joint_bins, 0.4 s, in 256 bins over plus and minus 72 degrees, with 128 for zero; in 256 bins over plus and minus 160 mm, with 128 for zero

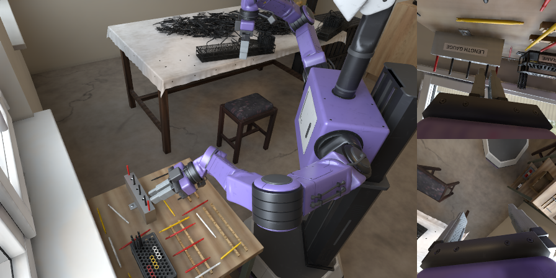R joints 154 64 64 111 5 -144 105, 369 -282 335, 0 0 -100, 0 100 0, 94. L joints 119 49 43 122 -122 -95 149, 573 290 90, 78 43 -46, -49 87 -3, 13. Torso joints 601. Camera 358 795 789, 9 -75 -65, -99 -16 4

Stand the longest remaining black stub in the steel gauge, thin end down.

128 128 128 128 128 128 128 255 132 135 141 114 190 150 84 60 128
